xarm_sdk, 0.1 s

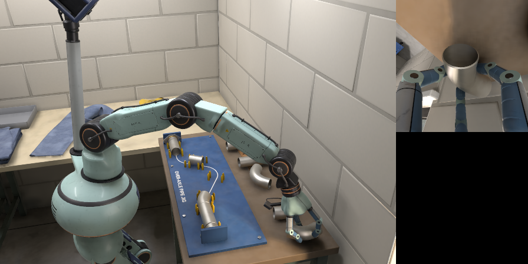R 461 -591 30, 17 -33 -93, 97 22 10, 46, tips 0 -30 146, 30 18 147, -26 12 145. Base. Camera -200 -1234 861, 38 80 -46, 90 -44 -4
arm.set_servo_cartesian([461.3, -591.5, 29.8, 173.8, 20.9, 100.7])
arm.set_gripper_position(276)
arm.move_thumb(0.0, -29.7, 145.5)
arm.move_index(29.8, 17.6, 146.8)
arm.move_middle(-26.4, 11.7, 145.1)
base.move(0.0, 0.0, 0.0)

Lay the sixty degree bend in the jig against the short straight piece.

arm.set_servo_cartesian([457.0, -577.9, 57.8, 173.3, 21.0, 99.0])
arm.set_gripper_position(187)
arm.move_thumb(0.0, -15.4, 140.2)
arm.move_index(7.7, 3.7, 136.8)
arm.move_middle(-7.4, 8.7, 138.1)
